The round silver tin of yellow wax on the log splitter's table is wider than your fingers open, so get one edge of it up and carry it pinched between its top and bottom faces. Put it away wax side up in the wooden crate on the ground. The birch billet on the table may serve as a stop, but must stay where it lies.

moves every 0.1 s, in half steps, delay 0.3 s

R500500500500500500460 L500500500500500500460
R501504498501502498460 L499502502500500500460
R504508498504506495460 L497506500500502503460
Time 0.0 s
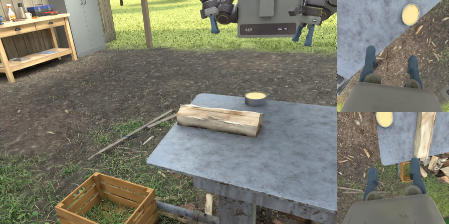C525 R544555551514596475472480406072e524500621 L618566513477597501489496599072e683505534

R507518498507514490460 L493514502501506508500
R511526496509522484460 L489522502502510511460
R513536492513528480460 L486528505502512514462
R516542492515532476460 L484532505502512517500
R517544490516534475464 L484534505504512518500
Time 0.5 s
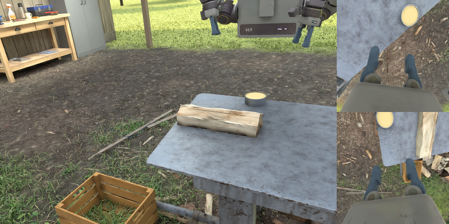C525 R545558550517596477464485408045e523501620 L617568513474597502492496600049e685507533

R519544492516536475500 L484534505503512520500
R517544490515536476500 L485536506503514520500
R517544490515536476500 L485536506503514520500
R517544490515536474500 L484534505502514517500
R517544490515536474500 L484534505502512517500
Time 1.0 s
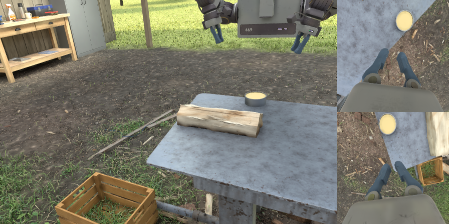C525 R549567549529594483442503419000e519508615 L613575514462592507502493600020e688513530

R517544490516534475500 L482534507504514518500
R517542490515534476500 L482536507503514520500
R517542490516534475500 L484534505503514520500
R516542489515536474500 L484534505501512518500
R516544489516536475500 L484534505503512520500
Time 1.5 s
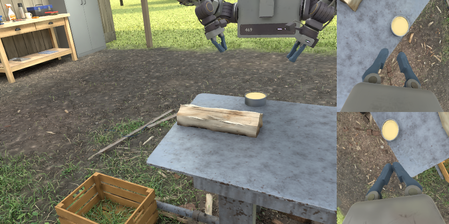C525 R552575547540590485426522436000e516514612 L610582515453587513512492599020e690518528

R517544488515536476500 L485534506504512518500
R518544489515536476500 L485536506504514518500
R517542490514536475500 L485536506502514517500
R516542489515534474500 L482538507501514518500
R516544489515534474500 L482538507503512520500
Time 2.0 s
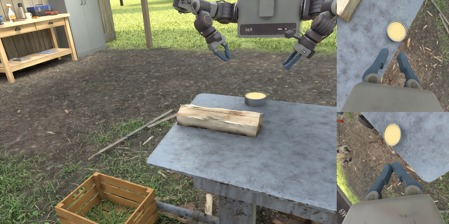C525 R556585544553583483418544463000e512525610 L606590517442579520524493597020e691526525

R517546488516534475500 L482540507503512520500
R518548489516536475500 L482542507503512520500
R520550487516536475500 L483544510502514517500
R520554487515536476500 L480548510502514517500
R521556486515536476500 L479552512502514517500
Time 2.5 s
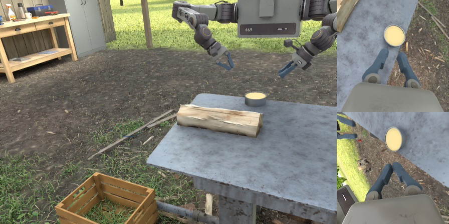C525 R560595542563575477422562490000e510535610 L602599518435570528534495594020e690533523

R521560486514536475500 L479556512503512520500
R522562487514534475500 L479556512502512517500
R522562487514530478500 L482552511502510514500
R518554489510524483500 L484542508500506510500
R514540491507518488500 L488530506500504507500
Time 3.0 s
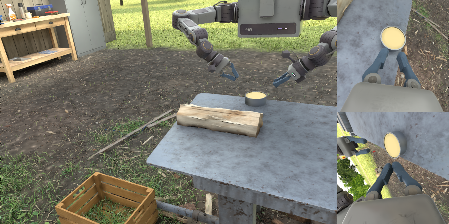C525 R564606539568567469434574515000e509544610 L598609520430562535543498590020e686540521

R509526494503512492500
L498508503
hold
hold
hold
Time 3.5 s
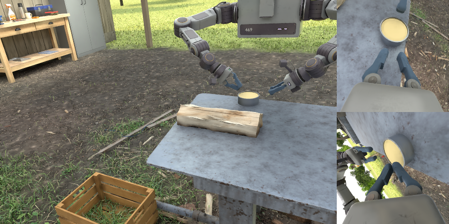C525 R567615537570561463446579529000e511554609 L595616522428558538547500588020e682547520

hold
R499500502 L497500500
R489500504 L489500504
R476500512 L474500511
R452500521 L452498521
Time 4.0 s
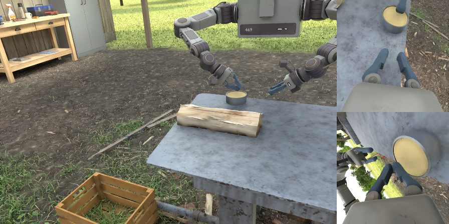C525 R567615537570561463446579529000e511554609 L595616522428558538547500588020e682547520

R431498531 L431498531
R421498535 L422498537
R423498535 L423498535
R440500527 L441500528
R460500517 L460500520
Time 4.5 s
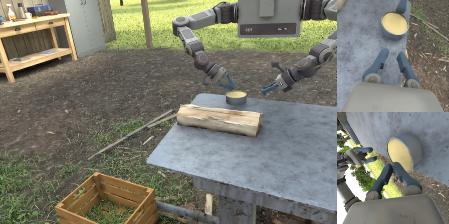C525 R557615541570561463446579529000e508552615 L585616526428558539547500588020e674548519

R478500509 L480500510
L492500504
hold
hold
R503518500 L497516500
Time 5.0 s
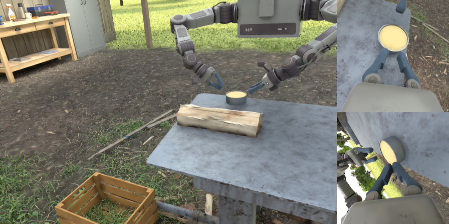C525 R548615545570561463446579529000e506551619 L577616530428558538547500588020e667549518

R504534498 L496534502
R507550498 L495550504
R509554494 L494554505
R512550494 L491550506
R515538494 L488538506
R516524492 L488524506
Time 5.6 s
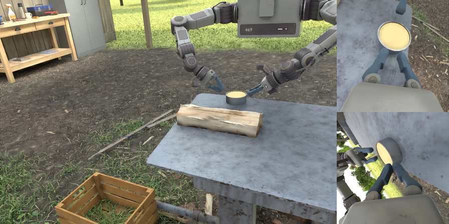C525 R549620545570561463446579529000e507553618 L576620530428558538547500588020e665552519

R516512492 L489512504
R513500492
R509492494
R509482494
R509474494500500500518
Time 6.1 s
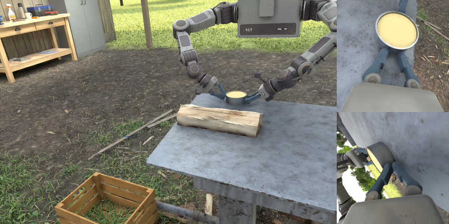C525 R552627543570561463446579529000e509557614 L574628532428558538547500588020e661557520

R505472496498500496500
R502472497496500492500
R507470498492500484500
R516466492488500479500
R523466490486500475500
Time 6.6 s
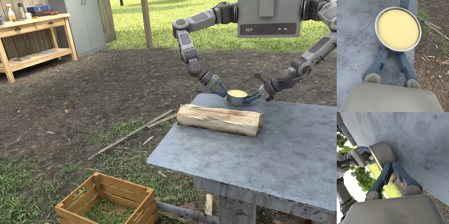C525 R553623543570561463446579529004e508555615 L574628531428558538547500588020e661557520

R524468488486500475500
R521474488486500475500
R517478490486500475500
R513482492486500475500
R508484496487500478500
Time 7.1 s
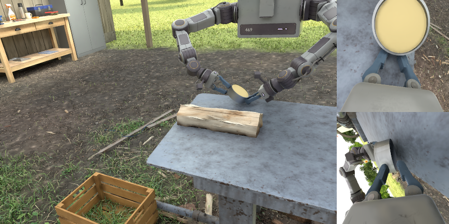C525 R555616542578546458459589522018e508558618 L574628532428558538547500588020e661558520

R504488498490500483500 L499496502502500501500
R501492498494500488534 L499498502
hold
R500498500
R500498500
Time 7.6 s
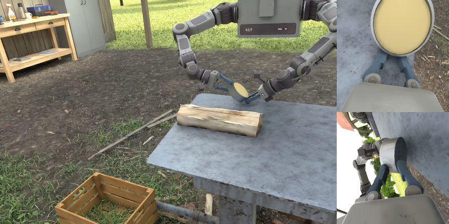C525 R557613541584530455474595514018e509562619 L573628532428558538547500588020e661558520

hold
hold
hold
hold
R501502498500500503500
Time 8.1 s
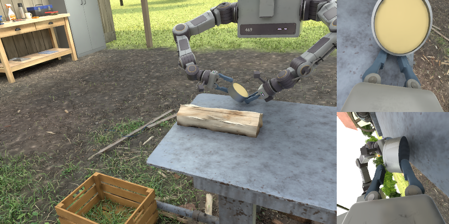C525 R557612541585528455476596513039e509563619 L573628532428557539547500588020e661558520

R504506498506500512500
R508512496512500524500
R509516494517500533500e498472483
R510516493519500537500
R509514494517500533500
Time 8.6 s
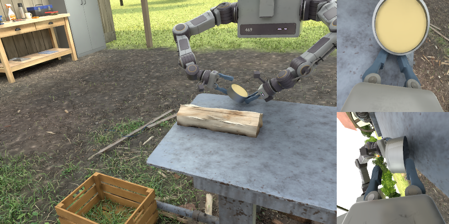C525 R558613540584530455474595514052e509562619 L573628532428557538547500588020e661558520

R507512498514500528500
R504508498510500517500
hold
hold
R500500500502498501460
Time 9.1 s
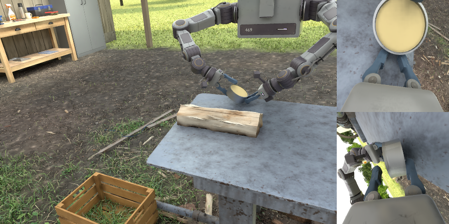C525 R560616539573555460451583526052e509556614 L573628532428557538547500588020e661558520

R500500500500498500460
R501500498500500500460
hold
R503500500500500500460
R502500501500500500460
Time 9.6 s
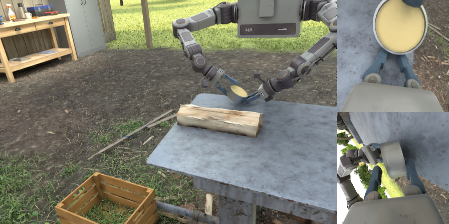C525 R559617539572558462449582527051e509555613 L573628532428557538547500588020e661558520

hold
R500500500
hold
hold
R494488501 L506492495
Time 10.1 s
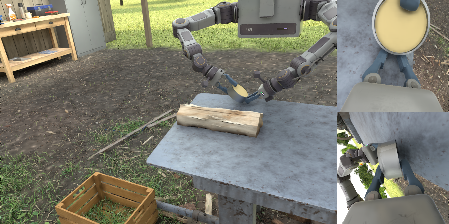C525 R560617539572558461449582527032e509555614 L573628532428557539547500588020e661558520

R482476504 L516480492
R452466504 L532460487
R424466505 L545442487
R406476504 L553426493e568452493
R406486502 L556418502
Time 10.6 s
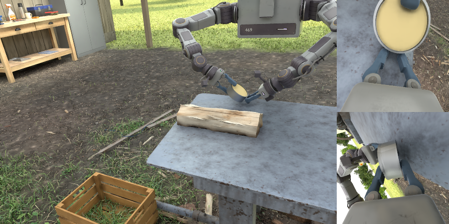C525 R558614540572558462449582527032e508553615 L575626531428557538547500588020e664555519

R424494501 L555420507
R447498500 L548428509
R470498500 L537446508
L524462505
L513480502
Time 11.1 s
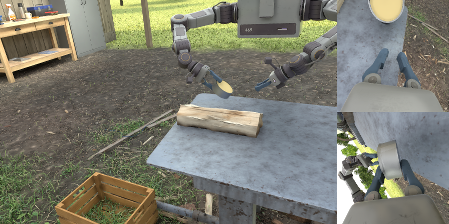C525 R541611540572558462449582527032e507550617 L586610531427557538546500589020e679545519

hold
hold
hold
hold
B498497504
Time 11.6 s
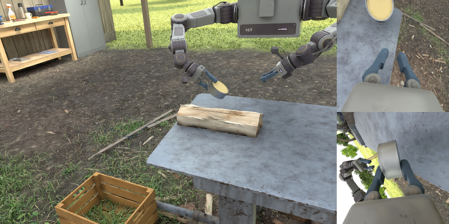C525 R538610540572558462449582527032e507550617 L590604531428557538547500588020e683542520

B495492510
B492486518
B489481525
B486475532
B483470538
B480465545
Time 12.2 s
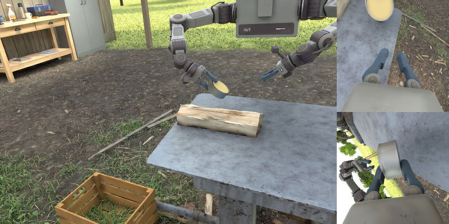C525 R539610541574558465448582525032e504550616 L591604535426557535542500591020e684542528

B478460551
B476456557
B474452562
B473448567
B471444570
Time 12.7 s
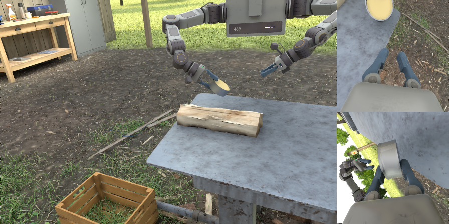C525 R541610546578558477445582516032e496550614 L593604548421557523528500596020e686542551

B470441574
B468439577
B468438579
B467436581
B467435582
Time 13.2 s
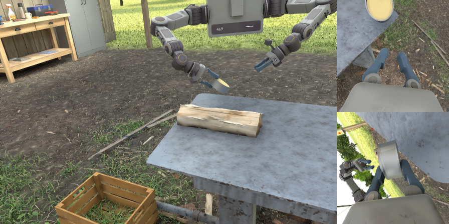C525 R542610553582558499442582501032e481550608 L592604569418557501502500600020e681542595

B467435582
B467436581
B467436581
B468438579
B469440577
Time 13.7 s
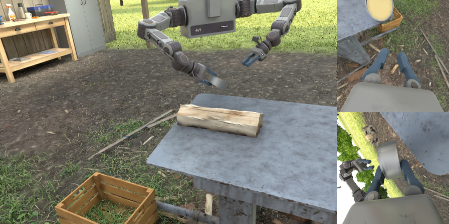C525 R540610562578558524445582484032e466550595 L584604592422557476471500596020e661542644

B470442573
B471445570
B473448566
B475452561
B476456556
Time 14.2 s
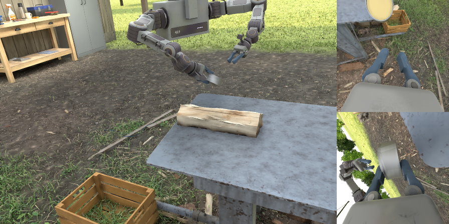C525 R537610570567558547453582467032e455550577 L568604612433557453443500582020e621542689

B478461550
B481466544
B484471538
B494478531
R503498500501500498500 B502485524
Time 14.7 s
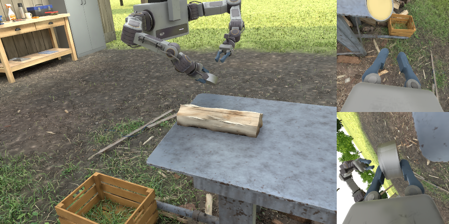C525 R533610574556558560460582458032e451550564 L555604622444557440427500568020e591542708

B504492517
R507498498 B501498510
hold
hold
hold
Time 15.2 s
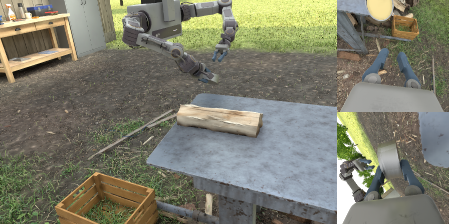C525 R536610573551557564464582455032e454550558 L554604623449557436422500562020e582542712

hold
hold
hold
hold
hold
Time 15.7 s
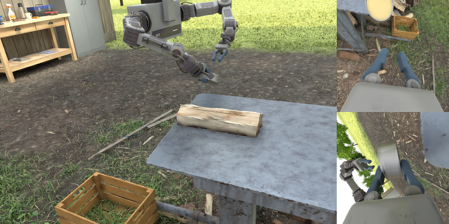C525 R536610574551557564464582455032e455550558 L554604624449557436422500562020e582542713

R486500495499500502500
R466500492496500502500
R432500481495498504500
R400500472491498506500
R380500467490498507500
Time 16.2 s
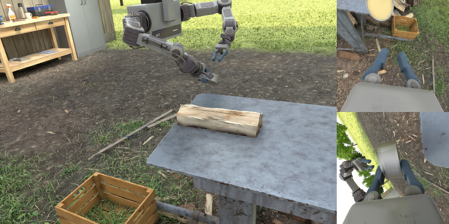C525 R534611574551558564464581454032e453549558 L554604624449557436422500562020e582542713

R368500466488498509500
R364502465488496509500
R364502465488496509500
R364504465488496509500
R362504464488496509500
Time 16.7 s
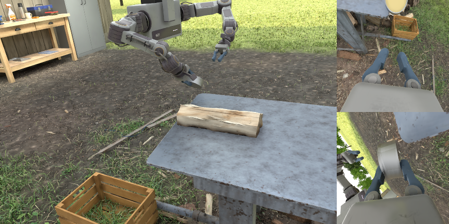C525 R513611568548565560461576449032e439545558 L554604624449557436422500562020e582542713

R362510464487496510500
R365518463486496512500
R367528464485496514500
R367536464482496514500
R368546466481496516500
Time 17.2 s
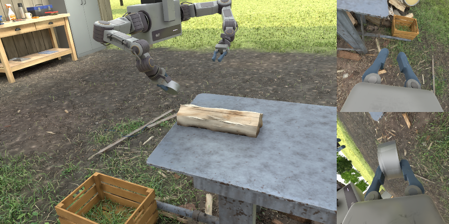C525 R481612559542574553457567440032e419544564 L554604624449557436422500562020e582542713

R373556466478496516500
R377568467477494518500
R381576468477494518500
R387586467474494518500
R391594468473496520500
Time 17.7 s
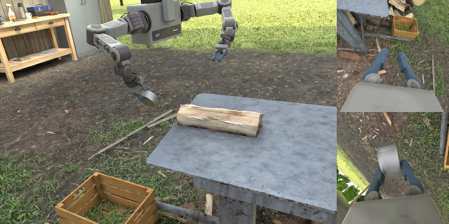C525 R454622552533584542453553430032e410548569 L554604624449557436422500562020e582542713

R399600468472496521500
R405606470470496520500
R410610472470494520500
R413612472470494520500
R413612472470494520500
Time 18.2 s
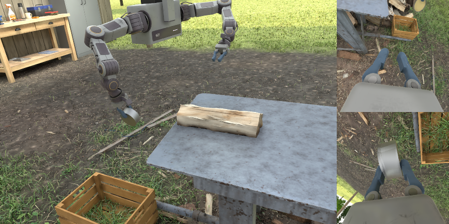C525 R434640546521593529450535421032e408549570 L554604624449557436422500562020e582542713

R415612471470494520500e561554476
R416612472468494519500e556588489
R420612477470494517500
R428606483472494517500
R438594486476496515500
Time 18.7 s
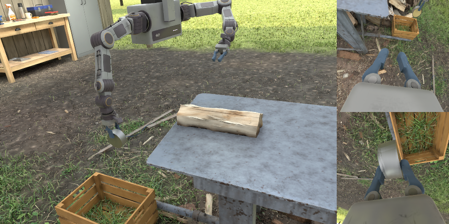C525 R414666538505600507450508414032e420557564 L554604624449557436422500562020e582542713

R453574489482496511500
R465550496487498508500
R478528499
hold
hold
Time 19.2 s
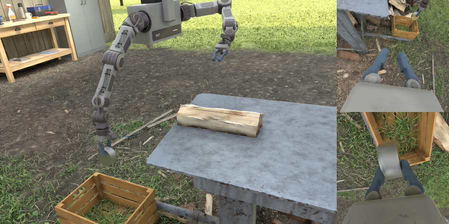C525 R402685535495599491453490412032e424582574 L554604624449557436422500562020e582542713

R498500499
hold
hold
hold
R500500500 L500502500
R500506500e500504497 L500508500e500508500
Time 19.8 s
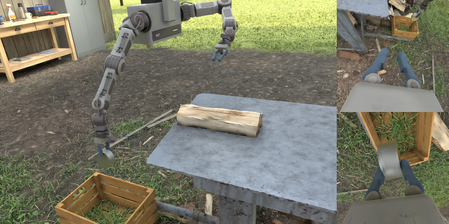C525 R401686535494599489453488413032e424585577 L554604624449557436422500562020e582542713

R500516500e500514497 L500516500e500516500
R498526499e500526497 L500526500e500528500
R498536499e500536497 L500536500e500538500
R500546497e500548500 L500546500e500546500
R501556498e500564510 L500556500e501554498
R500564500e500588533 L500564500e500560497
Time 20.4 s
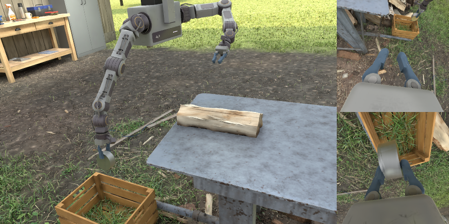C525 R401689535494599489453488412032e424587577 L554607624449557436422500562020e582544713

R498564499e500586533 L500564500e500560497
R497562500e500576523 L500562500e500558497
R498560499e502566511 L498560499e501558498
R498558499e500560503 L500556497e500558500
R500556497e499556502 L498556499e500558500
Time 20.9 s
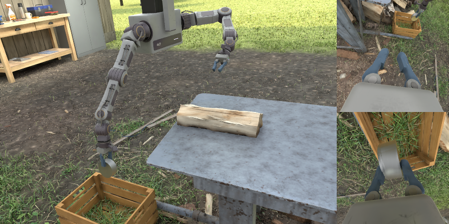C525 R401702535494599490453488412032e424602581 L554620624449557436422500562020e582555713

R500556500e498554499 L500556500e500556500
R500556500e500556500 L500556500e500556500
R498558499e502558504 L500556500e500556500
R498558499e502560504 L500558500e500558500
R500556497e500552497 L500556500e500556500
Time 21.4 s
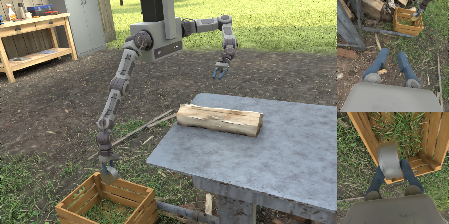C525 R401715535494599489453488412032e424618582 L554633624449557436422500562020e582570713

R500556497e498552496 L500556500e500556500
R500556497e498554499 L500556500e500558500
R498556499e499556502 L500558500e500558500
R500556500e499558504 L500558500e500558500
R500556500e500556503 L500556500e500556500
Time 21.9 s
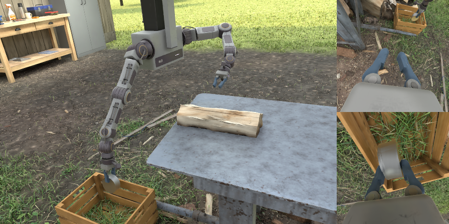C525 R401726535494599489453488412032e424627582 L554644624449557436422500562020e582580713

R500556500e499556502 L500556500e500556500
R500558497e500558503 L500556500e500558500
R498558499e500558503 L500558500e500558500
R498558499e500556500 L500558500e500558500
R498558499e500556500 L500558500e500558500
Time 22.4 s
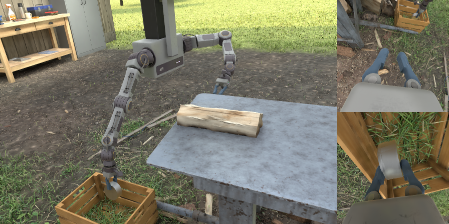C525 R401738535494599489453488413032e424640582 L554656624449557436422500562020e582592713

R500556497e498552496 L500556500e500558500
R500556497e498556499 L498558499e500558500
R500554497e498548493 L500554497e500558500
R500550500e497532478 L498550499e499554502
R500540500e498512463 L500540500e499548504
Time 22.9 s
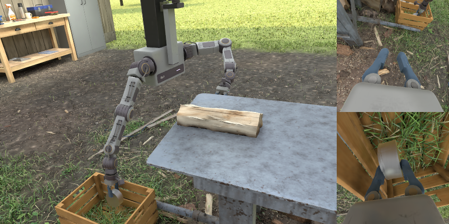C525 R401751535494599489453488412032e424652582 L554669624449557436422500562020e582604713

R498530499e497508470 L500530500e500536503
R498518499e500512487 L501520498e500522500
Re500510497
L500506500
hold
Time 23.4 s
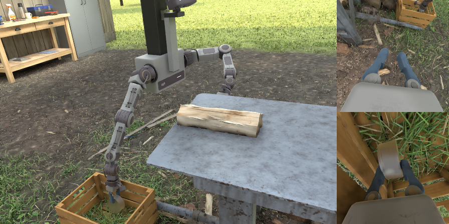C525 R401760535494599489453488413032e424658577 L554678624449557436422500562020e582615713

hold
hold
R502510501497498500500
R505518506
R507522508
R505518506499500502500
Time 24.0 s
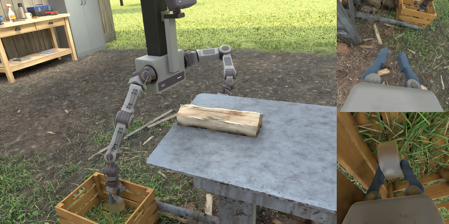C525 R401760535494599489453488412032e424660577 L554679624449557436422500562020e582616713

R502512504
R499508502499500502510e504506505
Re501500498
hold
R501500498
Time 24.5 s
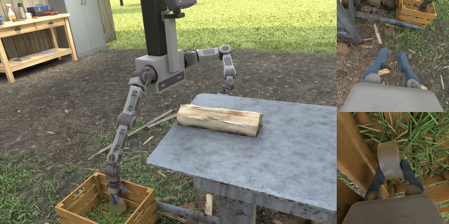C525 R402764537494599488454486412032e425666583 L554679624449557436422500562020e582616713

hold
R502500501500500500491
Re500500500
hold
hold
